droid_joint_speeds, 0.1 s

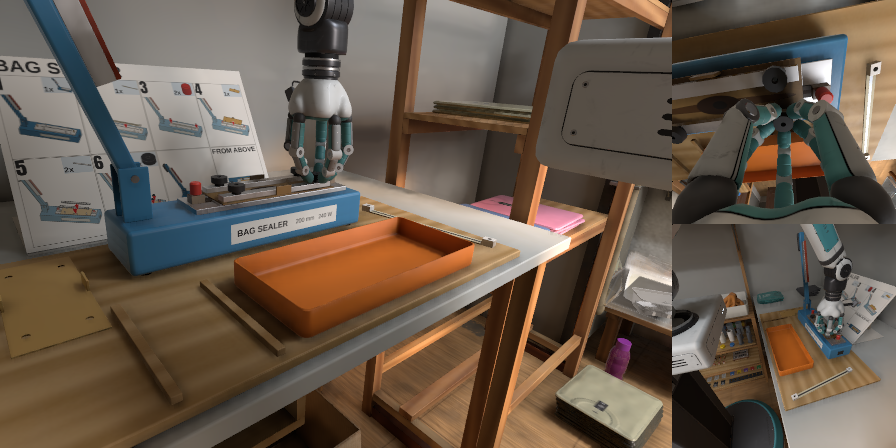R joints -9 37 105 0 38 160, 580 82 113, 0 0 -100, -87 -50 0, 22, tips 0 -19 148, 18 -6 147, 11 15 147, -11 16 147, -19 -6 147. Torso joints 785. Base. Camera 34 494 264, 72 -61 -33, -63 -78 6

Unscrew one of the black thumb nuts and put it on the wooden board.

[0.00, 0.00, 0.00, -0.01, -0.01, -2.00, 0.97, 0.000, 0.046, -0.018, -0.061, 0.024, -0.029, -0.035, -0.046, -0.028, 0.035, -0.047, -0.019, 0.056, 0.029, -0.026, 0.000, 0.000, 0.000, 0.00]
